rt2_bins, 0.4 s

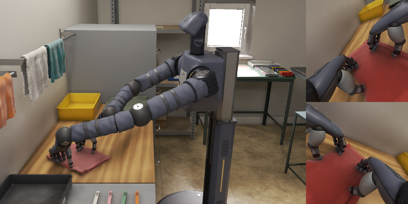R 615 125 23, 11 14 -98, 91 -42 4, 56, tips 15 11 124, 21 82 125, 4 83 125, -13 83 122, -27 85 109. L 695 221 22, -12 -13 -98, -56 83 -4, 56, tips 15 -11 124, 21 -82 125, 4 -83 125, -12 -83 121, -27 -85 110. Base. Camera 480 1458 731, -13 -93 -33, -99 14 1

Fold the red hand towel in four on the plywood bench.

0 128 128 127 128 128 128 157 129 143 126 128 120 128 128 124 128 128 123 128 127 123 128 127 128 126 128 128 128 155 129 114 126 128 135 128 128 133 128 128 133 128 127 133 128 128 128 128
